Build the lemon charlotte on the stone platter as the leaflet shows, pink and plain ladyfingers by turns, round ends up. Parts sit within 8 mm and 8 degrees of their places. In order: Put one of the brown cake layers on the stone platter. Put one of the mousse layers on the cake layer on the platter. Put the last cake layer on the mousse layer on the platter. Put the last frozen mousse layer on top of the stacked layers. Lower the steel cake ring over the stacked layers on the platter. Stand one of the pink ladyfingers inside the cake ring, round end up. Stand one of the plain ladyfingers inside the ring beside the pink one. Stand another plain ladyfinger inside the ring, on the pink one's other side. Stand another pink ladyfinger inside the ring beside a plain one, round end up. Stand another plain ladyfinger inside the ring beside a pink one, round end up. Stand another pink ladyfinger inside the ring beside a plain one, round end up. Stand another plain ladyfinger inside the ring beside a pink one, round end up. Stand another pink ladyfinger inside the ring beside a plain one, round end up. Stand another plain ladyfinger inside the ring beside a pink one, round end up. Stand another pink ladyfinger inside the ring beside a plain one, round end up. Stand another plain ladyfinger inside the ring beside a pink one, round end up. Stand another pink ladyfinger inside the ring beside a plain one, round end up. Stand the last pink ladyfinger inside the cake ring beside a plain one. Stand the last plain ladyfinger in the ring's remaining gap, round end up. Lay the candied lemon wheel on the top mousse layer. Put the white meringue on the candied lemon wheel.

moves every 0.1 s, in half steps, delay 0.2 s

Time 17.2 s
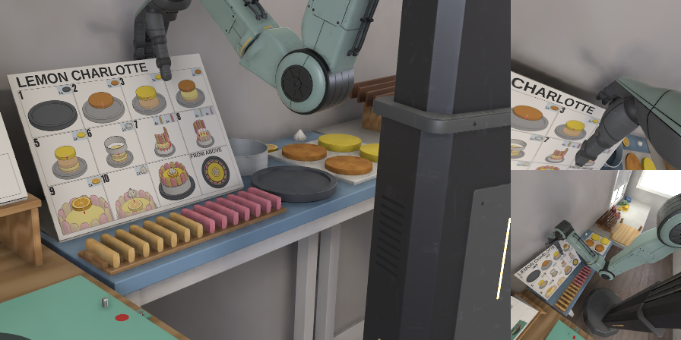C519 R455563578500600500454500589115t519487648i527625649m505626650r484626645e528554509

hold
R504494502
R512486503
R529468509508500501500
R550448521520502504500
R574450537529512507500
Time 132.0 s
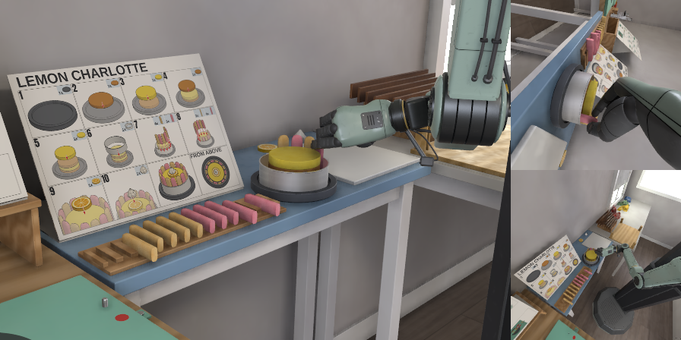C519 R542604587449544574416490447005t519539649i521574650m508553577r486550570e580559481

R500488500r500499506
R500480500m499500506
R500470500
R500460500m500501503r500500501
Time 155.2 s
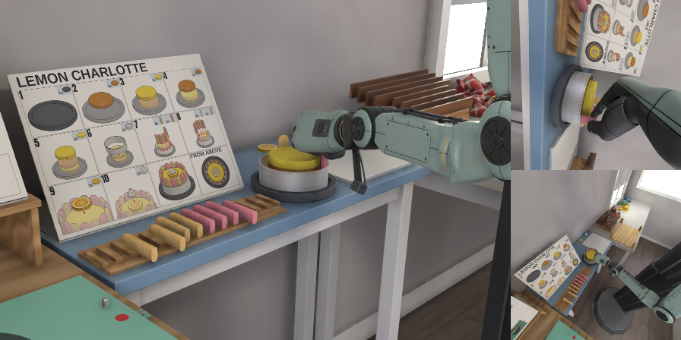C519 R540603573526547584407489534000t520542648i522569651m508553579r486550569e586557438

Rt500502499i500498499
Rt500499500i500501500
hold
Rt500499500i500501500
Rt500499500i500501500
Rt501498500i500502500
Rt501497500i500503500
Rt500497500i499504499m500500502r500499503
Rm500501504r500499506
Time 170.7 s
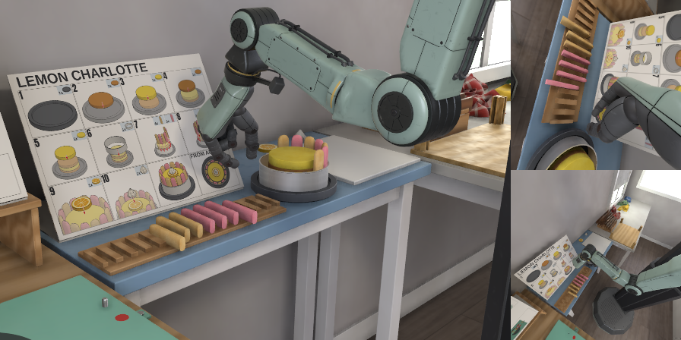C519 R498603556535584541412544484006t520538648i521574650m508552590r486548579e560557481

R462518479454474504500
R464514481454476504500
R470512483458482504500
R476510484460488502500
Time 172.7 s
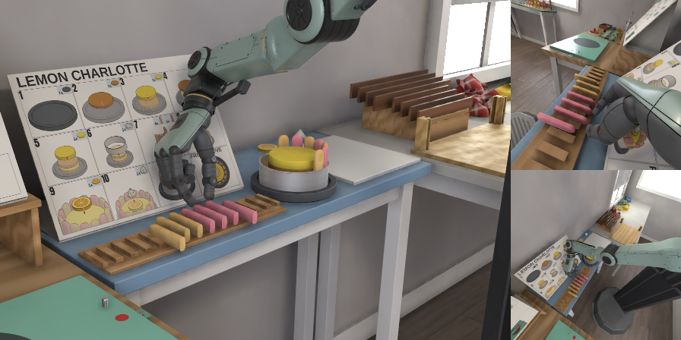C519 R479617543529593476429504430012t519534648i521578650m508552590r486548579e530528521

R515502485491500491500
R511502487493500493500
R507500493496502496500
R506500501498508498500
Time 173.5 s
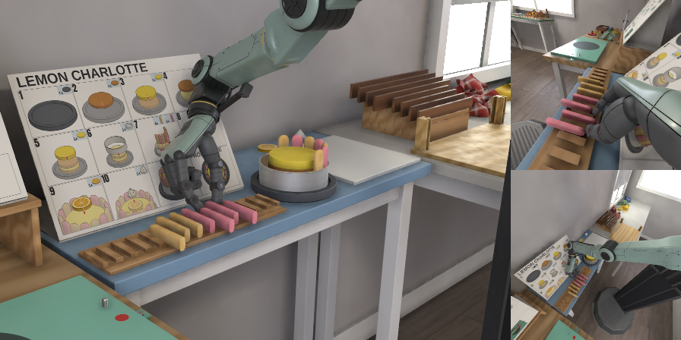C519 R483618540533589467425504434012t519534648i521578650m508552590r486548579e530526523

hold
hold
Rt500502500
Rt500505500i500497500
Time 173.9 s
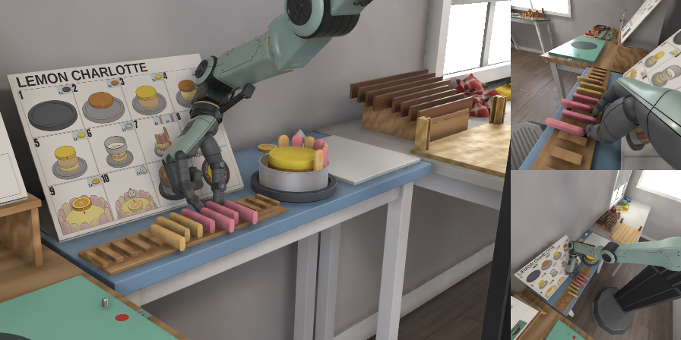C519 R484618540533588467424504435012t519534648i521578650m508552590r486548579e531527523

hold
Rt500504500i500497500
Rt500503500i500496500
Rt500503500
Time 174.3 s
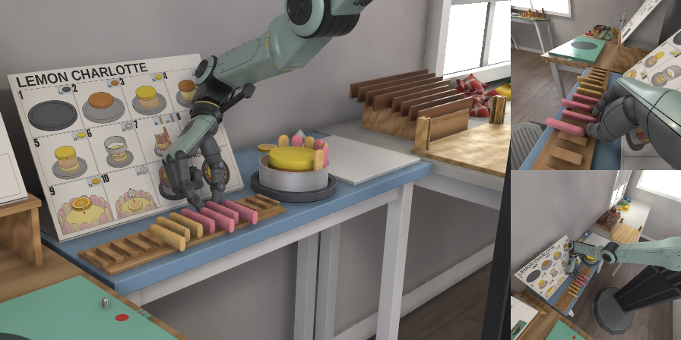C519 R484618540533588467424504435007t520538648i521576650m508552590r486548579e531527523

Rt500503500i501496500
Rt500503500i501496500
Rt500504500
Rt500501500i500499500
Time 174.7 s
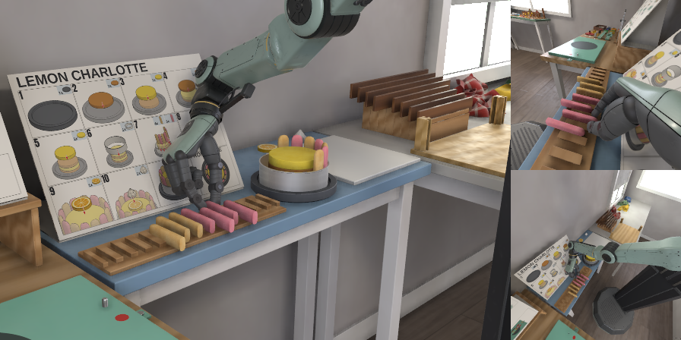C519 R484618540533588467424504435001t520542648i521572650m508552590r486548579e531527523

Rt500504498i500496498m500500498r500500499
Rt501507497i501492497m500499496r500500496
R500498500t501509497i501491497
R500496500i501492498m500500496r500500496
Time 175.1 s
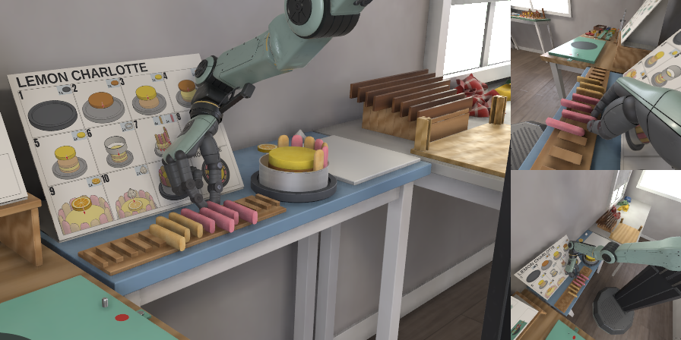C519 R484618540533588467424504435000t520543649i522570650m508552589r486548579e531527523

R500494500m500500496r500500497
R502486500m500500496r500500497
R502478500m500500496r500501497
R502472498
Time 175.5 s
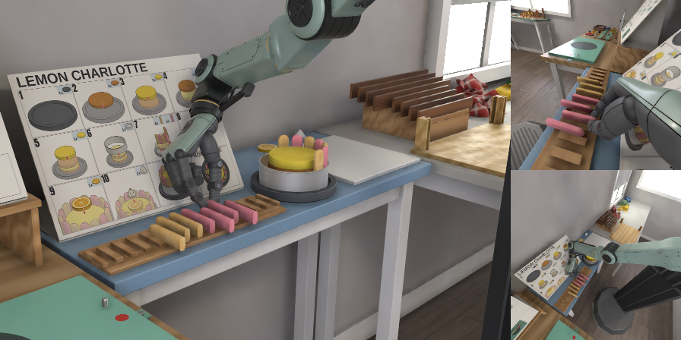C519 R484617540533589467424504435000t520544648i522569650m508552584r487548574e531528522

R500468500502502500500m500500496r500501497
R493472511510512497500
R490476521518522494500m500501497r500501497
R492478527524526494500
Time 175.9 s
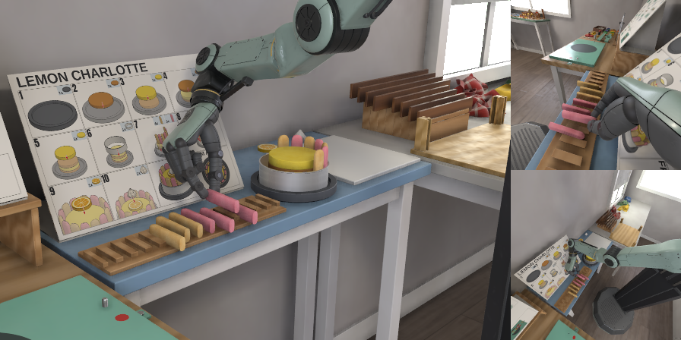C519 R484611540532589468424504436000t520543648i522569650m508552580r486550571e535534518

R497482530529528491500
R499484532535528491500m500501499r500501499
R505480534539528492500
R512476537543528492500
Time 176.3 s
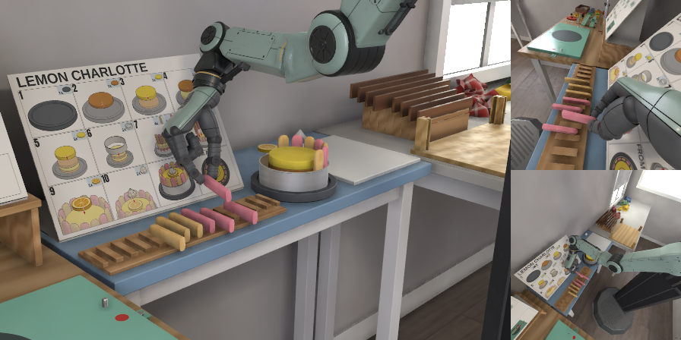C519 R482607547532592477413518453000t520543648i522569650m508553577r486550568e540541510

R518472541545528492500
R522466542549528491500
R526464542550528493500
R528462542550528495500
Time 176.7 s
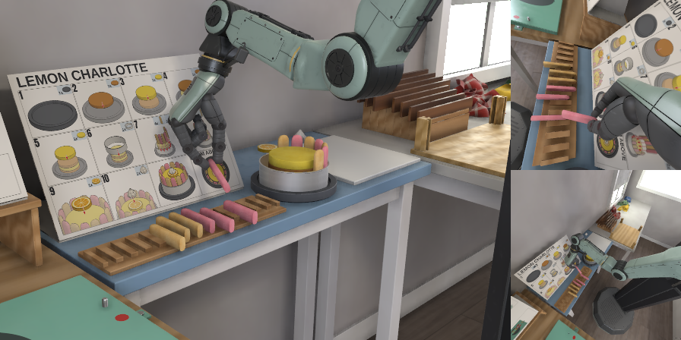C519 R485602556535594500408534482000t520544648i522569650m508554576r486551567e546548501

R530460541552528495500
R532458543552528497500
R532458541552528499500
R534460541552528501500
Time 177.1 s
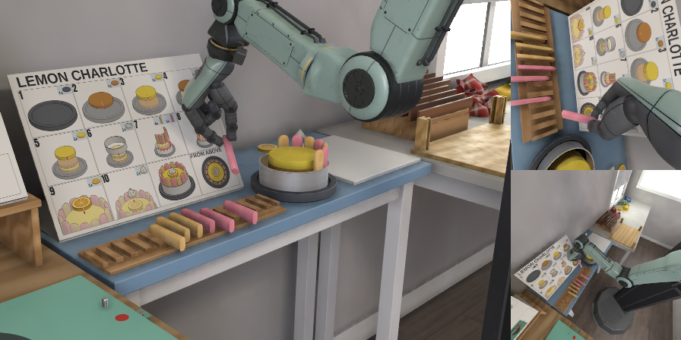C519 R491593566541588526409538516000t520544648i522569650m508554576r486551567e551553491

R536464541553526503500
R538466541555524505500
R542474538555524507500
R546482538555524507500
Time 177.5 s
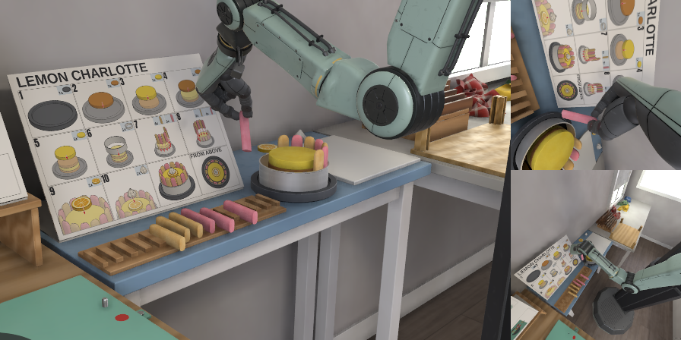C519 R499583576547574547416524548000t520544648i522569650m508554576r486551567e557557482

R546494536551520507500
R543506530547516508500
R530518521535510505500
R515524511520504502500
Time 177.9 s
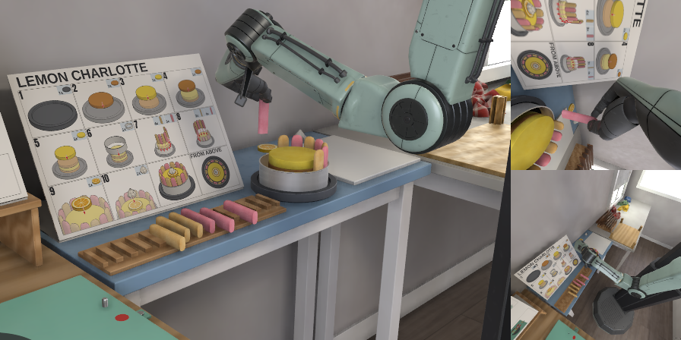C519 R509578585553556563426495567000t520544648i522569650m508554576r486551567e565559474

R506518503
hold
hold
hold
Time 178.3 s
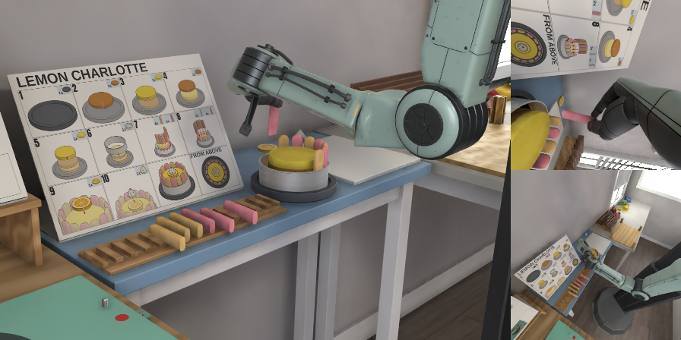C519 R514581589555546569429481568000t520544648i522569650m508554576r486551567e568560471

R502516498502496502500
R502530496503494506500
R502534496
R502530498
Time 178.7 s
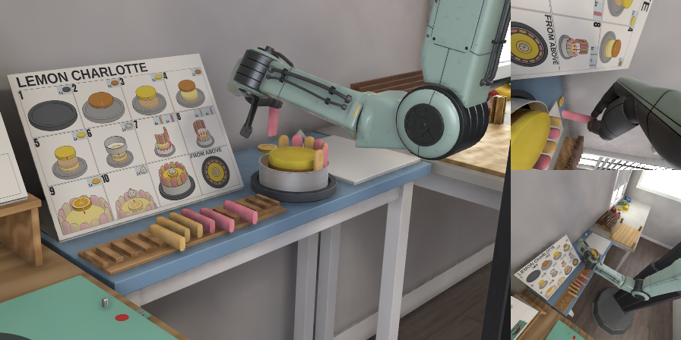C519 R514582588554546570429481567000t520544648i522569650m508554576r486551567e569560470

R502528498
R504524496
R504520496
R500520500
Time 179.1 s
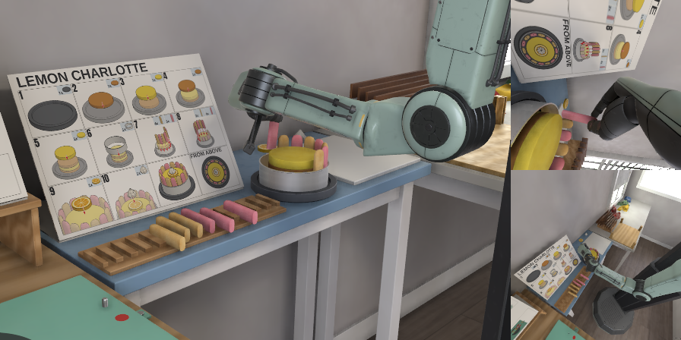C519 R514589588552547571428479566000t520544648i522569650m508554576r486551567e570560469

R496522504498502498500
R495522509495502494500
R495530511493502493500
R495536511491504491500
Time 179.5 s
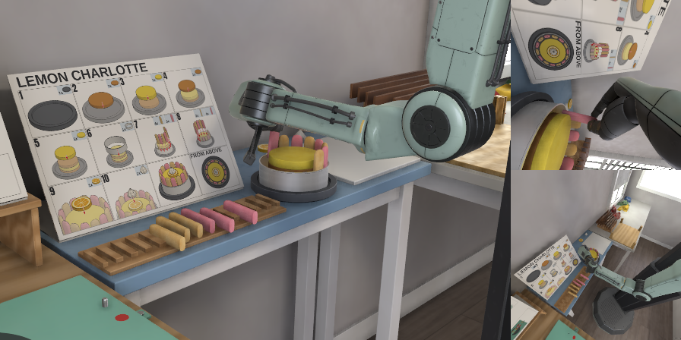C519 R514594588553547571428480567000t520544648i522569650m508554576r486551567e570560469

R497530506493504493500
R496524502496502496500
R498518502496500498500
R500510500
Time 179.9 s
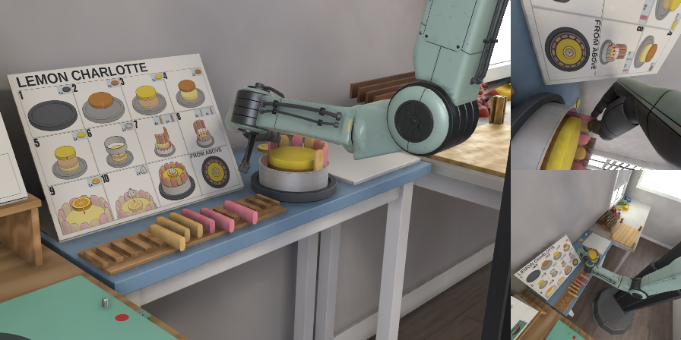C519 R513601590558547567429488569000t520544648i522569650m508554576r486551567e565559473

R502506500
hold
hold
Rt501506498i501494498
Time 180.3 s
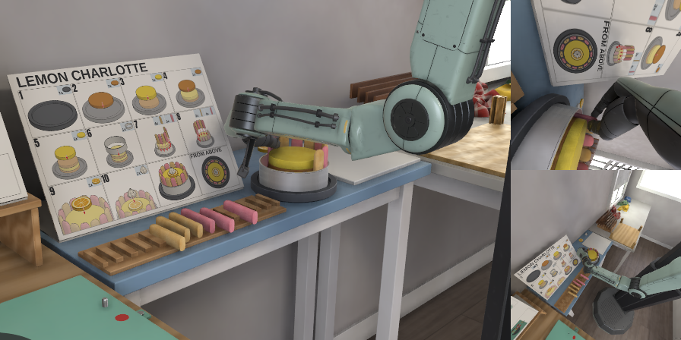C519 R513603590558547566429490570000t520544648i522569650m508554576r486551567e564559474

R500500500t500502499i500498499
Rt500499500i500501500
hold
Rt500499500i500501500
Rt500499500i500501500
Rt500497500i499503500
Rt500496500i499504500
Rm500499503r500499504
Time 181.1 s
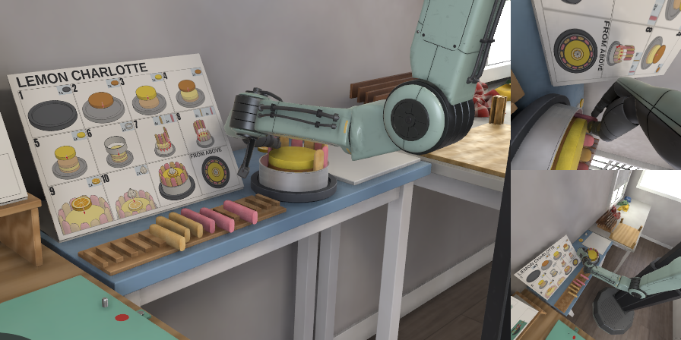C519 R513603590558547566429490570002t519541648i521572650m508554576r486551567e565559474

Rt501497500i500502500m500497505r500499506
Rt500498500i500501500m500499508r500499506
R500496500i500501500r500499506
R500492500m500500504r500499506
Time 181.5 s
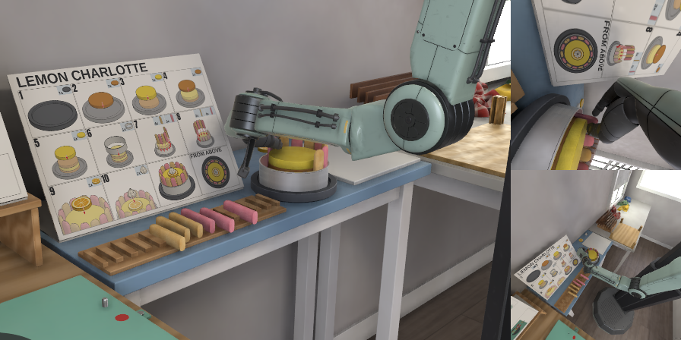C519 R513603590558547566429490570007t520537648i521576650m508551580r486550572e565559474

R500486500t500499501m500500503r500499505
R500476500
R500464500m500500503
R498458496
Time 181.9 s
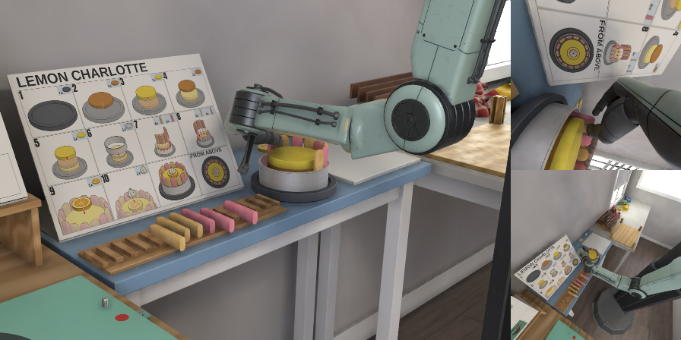C519 R513601590558547566429490569009t519536649i521577650m508552586r487549579e565559474

R487466487487496495500m499501502
R473480474473492488500m499501502
R460496462462486483500
R451512452454480482500
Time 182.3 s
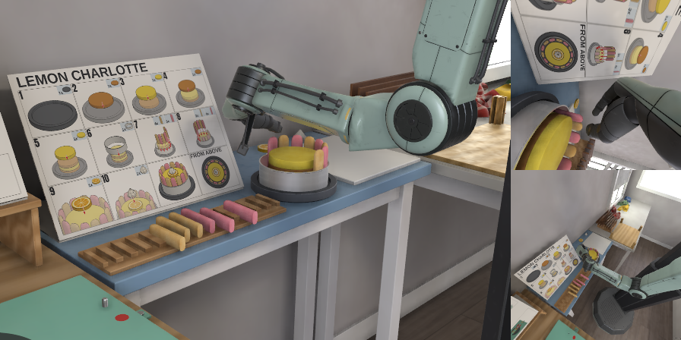C519 R511594588558550564427496568010t519535649i521577650m508552589r487549579e565559473

R449520447450476483500
R451520444450476483500
R451520444450474485500
R450522442451472489500
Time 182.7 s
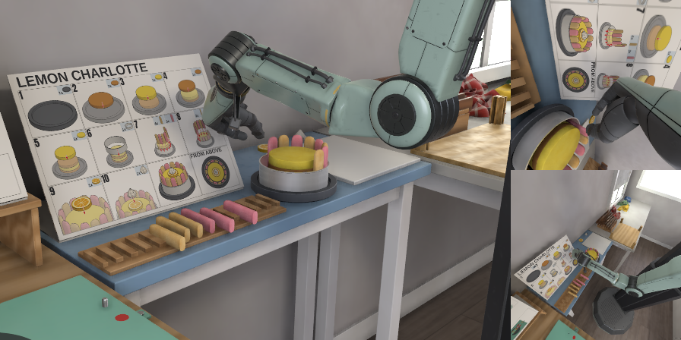C519 R501597577556563554419527552010t519535649i521577650m508552590r487549579e560558477

R450522442451470491500
R452518440451468495500
R452516440449468497500
R454516440450470499500
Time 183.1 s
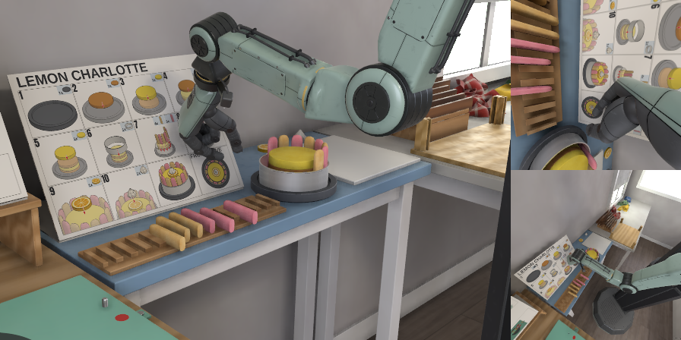C519 R490602564551575542414548519010t519535649i521577650m508552590r487549579e552555483

R454516440450470503500
R454514440450470505500
R454510438448472507500
R456508438449474511500
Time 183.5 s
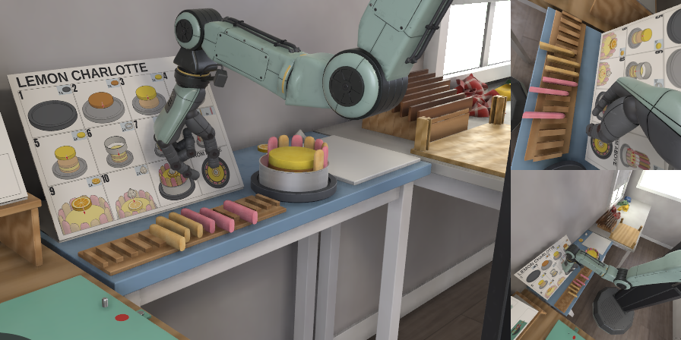C519 R479606549543587524415548480010t519535649i521577650m508552590r487549579e544551490

R456508440449476513500
R458508442447478513500
R461508449451482513500
R468508457459486512500
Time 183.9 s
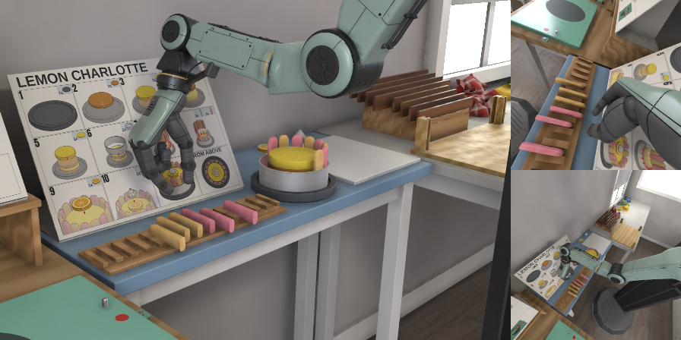C519 R469608535534594498419528448010t519536649i521577650m508552590r487549579e537545498

R477514468469492509500
R486520479480496506500
R495516490490500503500
R500508496496500502500
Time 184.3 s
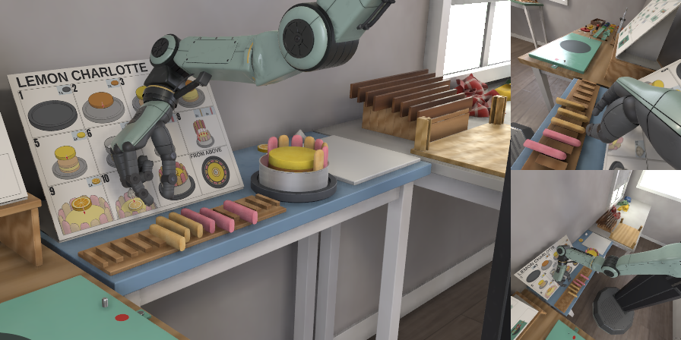C519 R462611526528593476424506435010t519536649i521577650m508552590r487549579e528537506

R500502500
hold
hold
R500508500t500498500i499502500
R498520502
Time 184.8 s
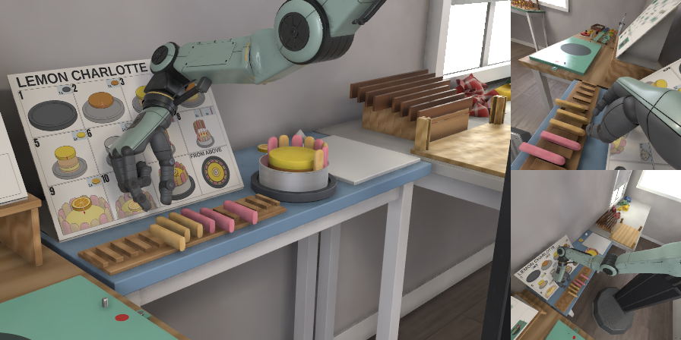C519 R461612525527593473424503435010t519536649i521577650m508552590r487549579e527535508

R498524502502500502500
R498522502
R502516498500500500500
R506506495496500496500
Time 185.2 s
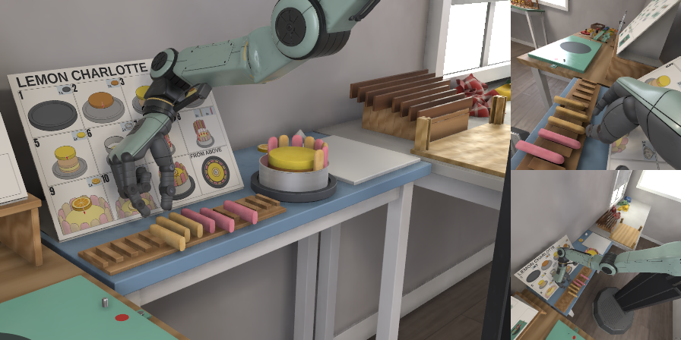C519 R461615525527593474424503435013t519534649i520578650m508553590r487549579e525533509

R511504489493502495500
R515502487491502491500
R515502485491500491500
R509500489493500495500
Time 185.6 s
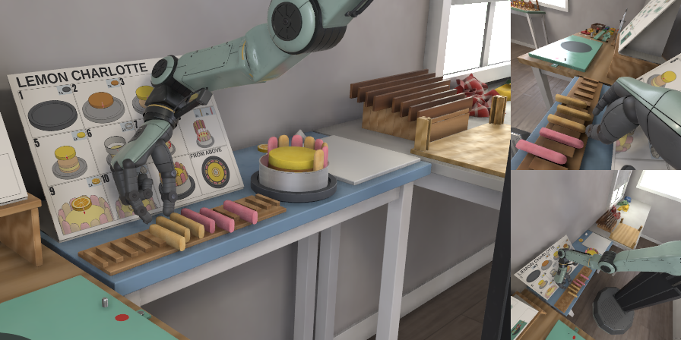C519 R462618524529591471424503435013t519534649i520578650m508553590r487549579e524532511

R503502492
R495500494
R493500495
hold
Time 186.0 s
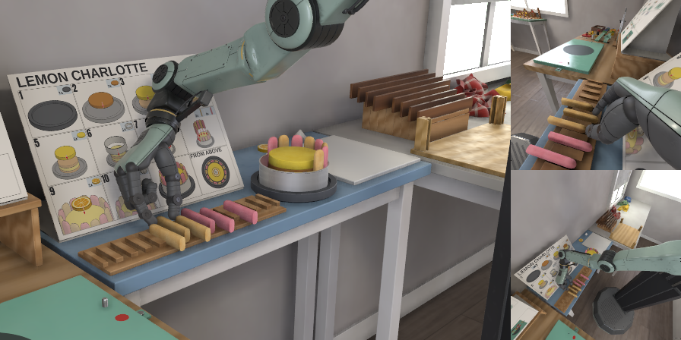C519 R465618521532589467424504435013t519534649i520578650m508553590r487549579e523530512

hold
Rt500502500
Rt500506500i500497500
Rt500507500i500496500
Rt500506500i500495500
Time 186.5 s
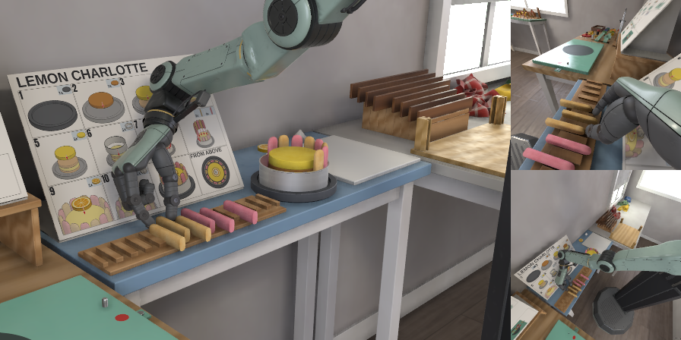C519 R464618520532589467424504435012t519534649i520578650m508553590r487549579e522530511

Rt500506500i500495500
Rt500500499i500495500
Ri501495500
Ri501495500
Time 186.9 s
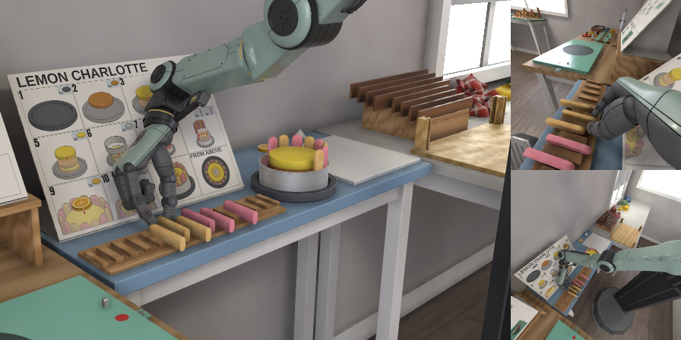C519 R464618521532589467424504435002t519541649i521573650m508553590r487549579e522530511

Ri500495500
Rt500502500i500498499
R500500500t501506499i501495498m500500498r500500498
Rt501510498i501492497m501499496r500500496
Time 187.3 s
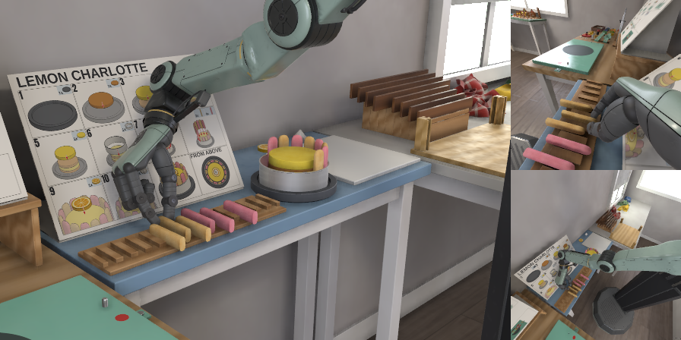C519 R464618520532589467424504435002t519539648i522568651m507553590r487549579e522530511

Rt501510497i501491497
R500496500i502490497m500500496r500500497
R500494500m500500496r500500497
R500490500t501509498m500500496r500500497
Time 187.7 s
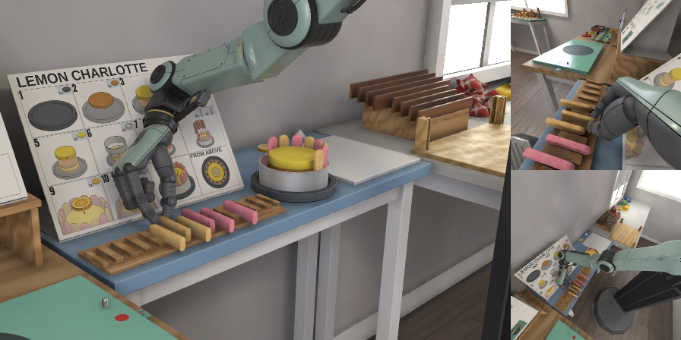C519 R464618520532589467424504435000t519541648i522567650m508552586r487549576e522530512

R500482500m500500496r500501497
R502474500m500500496r500501497
R502468500
R502470504504504500500m500500497r500501497
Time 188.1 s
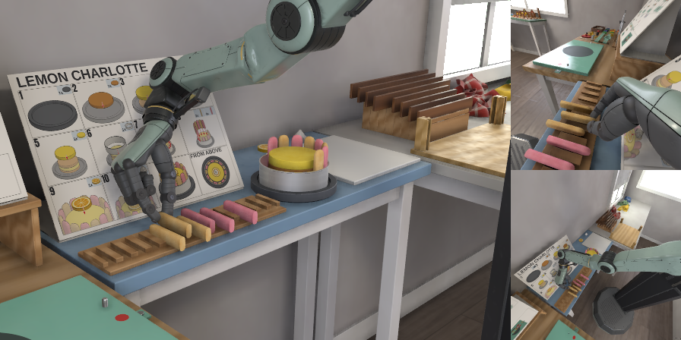C519 R464616521532589467424504435000t519541648i522567650m508552581r487549572e524532510

R503474514512512499500
R508478519516516501500m500501498r500501498
R512480525520518502500
R517482531524520502500
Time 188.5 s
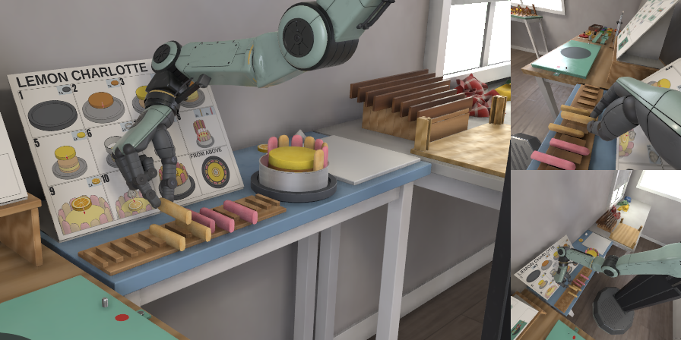C519 R464609522531590470421507439000t519542648i522567650m508552578r487551569e529538506

R521484532526520504500
R526484538531522505500
R530482545537524507500
R535478551541526508500
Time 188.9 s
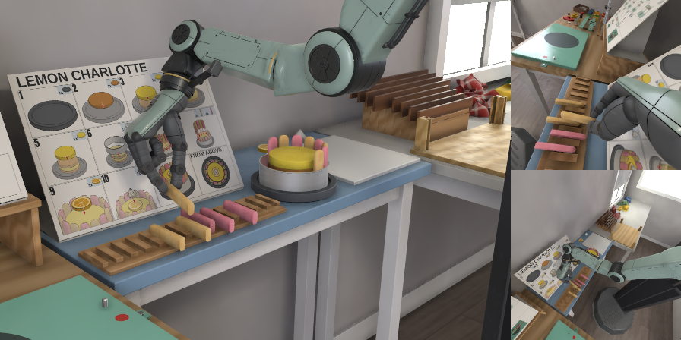C519 R467605529525595482413514453000t520542648i522567650m508553577r487551568e539546499

R541476556543526510500
R546474560547528510500
R548472564549528511500
R548468564549526513500
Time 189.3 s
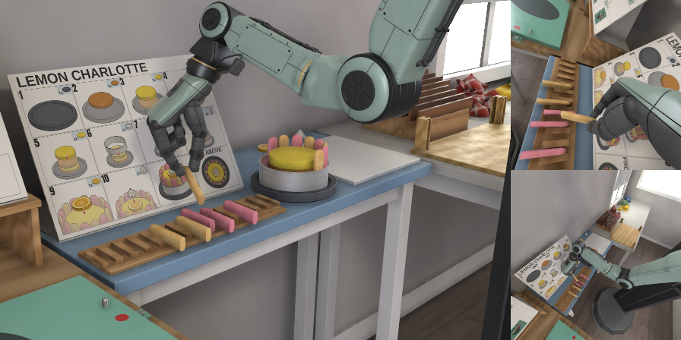C519 R475601541518598507405519477000t519542648i522567650m508553577r487551568e551554489

R552466563549526513500
R554466563552526515500
R554466561554524515500
R558464561554522515500
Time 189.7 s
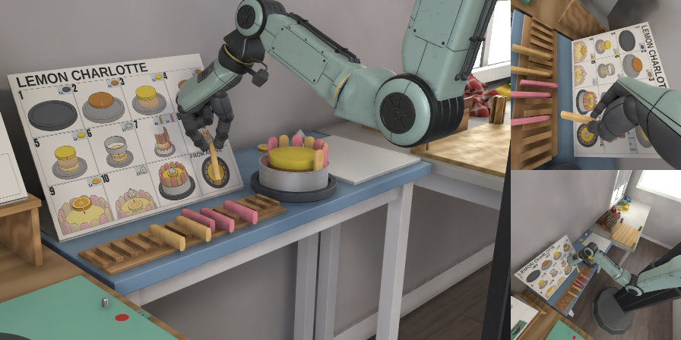C519 R486593557513592538401512504000t519542648i522567650m508553577r487551568e563559477

R560464561554522515500
R562466557553520513500
R563474552553518509500
R559486547547516506500
